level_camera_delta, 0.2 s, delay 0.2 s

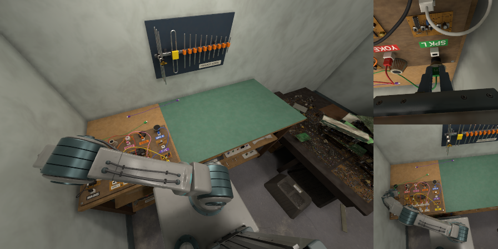R -569 666 325, -23 79 57, -93 -1 -37, 13. Base. Camera 745, 0 78 62, 100 0 0

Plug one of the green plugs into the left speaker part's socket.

R500512498500499500487 B500500500
